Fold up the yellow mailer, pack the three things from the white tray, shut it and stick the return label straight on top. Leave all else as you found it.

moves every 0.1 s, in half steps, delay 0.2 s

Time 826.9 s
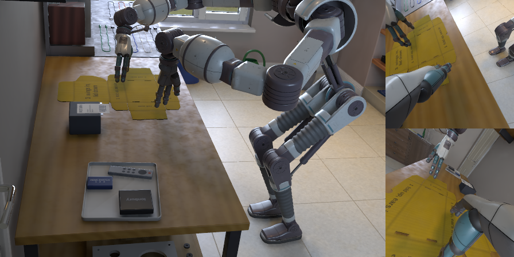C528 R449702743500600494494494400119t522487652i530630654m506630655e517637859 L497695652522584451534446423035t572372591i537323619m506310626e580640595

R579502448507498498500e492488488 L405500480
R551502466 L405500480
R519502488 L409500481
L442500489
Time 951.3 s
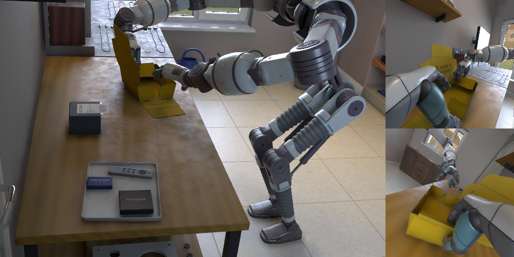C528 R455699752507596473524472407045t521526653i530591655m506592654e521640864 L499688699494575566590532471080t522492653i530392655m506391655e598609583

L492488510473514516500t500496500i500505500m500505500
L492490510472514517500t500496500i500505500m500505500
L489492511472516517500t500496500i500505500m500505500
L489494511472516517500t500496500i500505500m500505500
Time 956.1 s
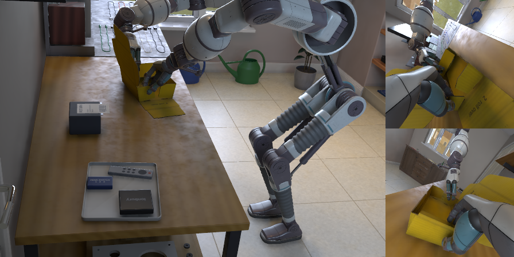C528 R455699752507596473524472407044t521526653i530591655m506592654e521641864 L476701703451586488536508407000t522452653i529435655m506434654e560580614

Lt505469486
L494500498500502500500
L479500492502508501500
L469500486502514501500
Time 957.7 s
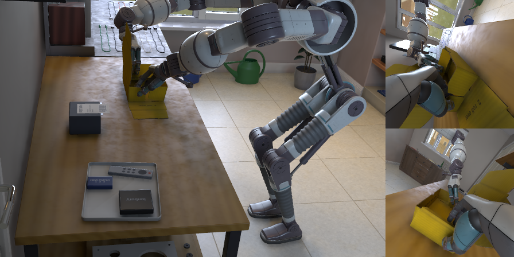C528 R455699752507596473524472407043t522527653i530591655m506591654e521641864 L468704701436577496519511402000t520451652i529435654m506434654e564598605

L500518500
hold
R499504497504502501500
R500510496512504502500
R500514494519504505500
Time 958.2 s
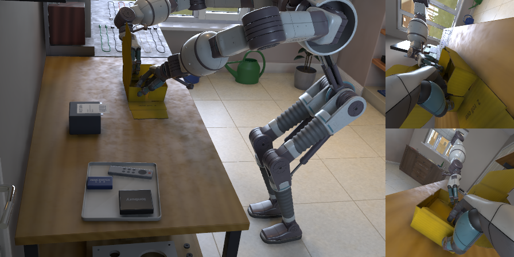C528 R455699752507596473524472407043t522527653i530591655m506591654e521640864 L468704701436577496519511402000t520451652i529435654m506434654e564599605

R499516491521504506500
R498516493518504504500t500504500i500497500m500498500e487476489
R499514497t500506500m500497500
R497514501
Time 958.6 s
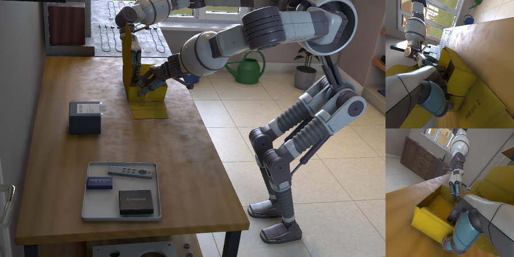C528 R455701751503599485522484404044t521526653i530591655m506592654e519636863 L468704701436577496519511402000t520451652i529435654m506434654e564599605

R499516504t501505499
R497518503i500497499
R496520505501500498500
R498520506
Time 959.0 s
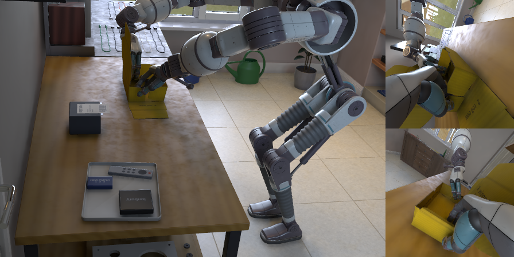C528 R455701751502599486521486403043t521528653i530591655m505592654e519636863 L468704701436577496519511402000t520451652i529435654m506434654e564599605

R498520506
R496520505505500498500
R495520507507500498500
hold
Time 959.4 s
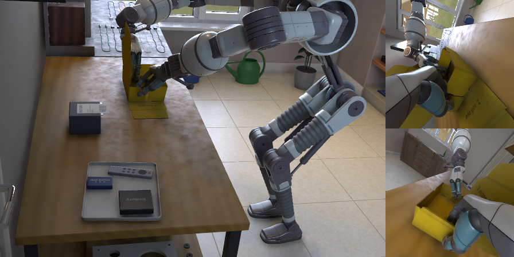C528 R455701751502599485521485404042t521529653i530591654m505592654e519636863 L468704701436577496519511402000t520451652i529435654m506434654e564599605

R495520507506500500500
R495520509509500499500
R495522509511502500500
R495522509
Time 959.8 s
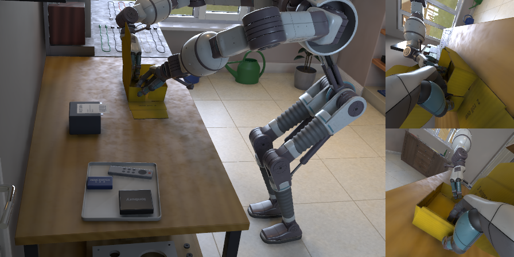C528 R455701752502599487522487403042t522529653i530592654m505593654e519636863 L468704701436577496519511402000t520451652i529435654m506434654e564599605

hold
hold
hold
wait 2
R497516501505500498500 L498508499t505471487i500521490m501511494
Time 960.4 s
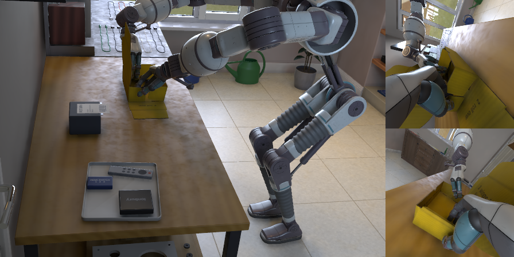C528 R455701752502599488521488403042t522530653i530592654m506594654e519635863 L468704701436577496519511402000t520451652i529435654m506434654e564599605

R498510495503500497500 L496500500t503479492i500515494m500508497
R500510494 L496498500t501493498i500505498m500503499
R499510497504500500500t500503500 L496500500t499500500i499500500m499500500
Rt500505499i500498500m500497500 L498502499t499501500i499500500m500499500
L498502499t500499499m500501499
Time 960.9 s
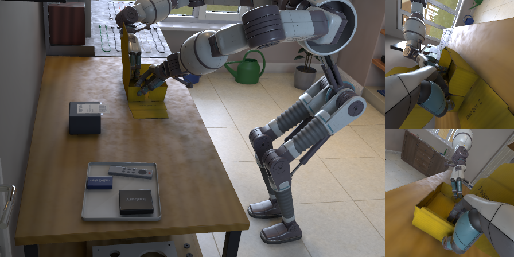C528 R455701751503599488521488403042t522528653i530590654m505592654e519635863 L467703701437577497519511402000t521452653i529434655m506433655e564597605

L496502500t500499499i500501499m501501499
L501500503501500498500t501500499i500500499m501499499
L530496507502500490500t501503499i500495499m500495499
L562494512503500480500t501502500i500495500
